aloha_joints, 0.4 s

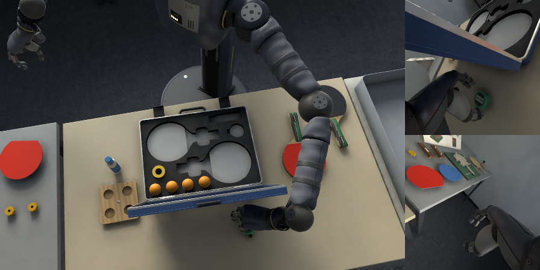R joints 74 74 -63 118 57 -90 70, 507 -386 174, 0 1 -100, 86 -51 0, 46, tips 15 16 124, 24 77 126, 7 77 125, -10 40 66, -21 39 59. L joints 76 67 -83 51 129 -77 -106, 548 529 52, 20 4 -98, -20 98 0, 61, tips 15 -9 124, 24 -85 125, 6 -85 125, -10 -40 66, -21 -39 59. Torso joints 623. Base. Camera 747 506 1138, -31 -23 -92, -55 84 -2
[1.326, 1.166, -1.449, 0.882, 2.248, -1.350, -1.857, 0.64, 0.015, -0.009, 0.124, 0.024, -0.085, 0.125, 0.006, -0.085, 0.125, -0.010, -0.040, 0.066, -0.021, -0.039, 0.059, 1.290, 1.299, -1.096, 2.060, 0.991, -1.569, 1.213, 0.47, 0.015, 0.016, 0.124, 0.024, 0.077, 0.126, 0.007, 0.077, 0.125, -0.010, 0.040, 0.066, -0.021, 0.039, 0.059, 0.623, 0.000, 0.000, 0.000]

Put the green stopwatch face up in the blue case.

[1.260, 1.121, -1.435, 0.814, 2.266, -1.321, -1.914, 0.64, 0.015, -0.009, 0.124, 0.024, -0.086, 0.125, 0.006, -0.084, 0.125, -0.010, -0.040, 0.065, -0.021, -0.039, 0.060, 1.290, 1.298, -1.096, 2.059, 0.991, -1.569, 1.213, 0.48, 0.015, 0.016, 0.124, 0.024, 0.077, 0.126, 0.007, 0.077, 0.125, -0.010, 0.040, 0.066, -0.021, 0.039, 0.059, 0.623, 0.000, 0.000, 0.000]
